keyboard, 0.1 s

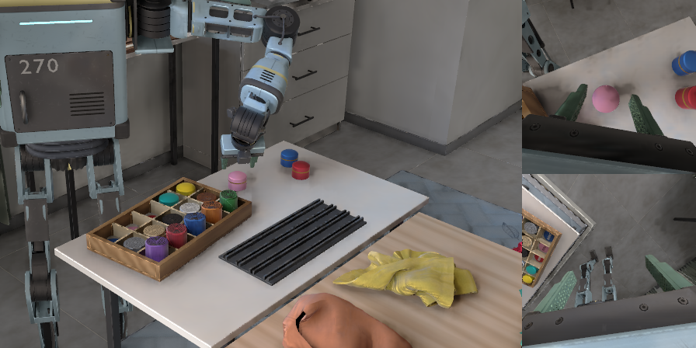R -604 654 1549, 0 100 0, -97 0 -25, 110. L -29 951 1892, -11 82 56, 98 0 20, 67. Base. Camera 1025, 2 46 89, 100 -3 0

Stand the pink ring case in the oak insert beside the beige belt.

L> f8
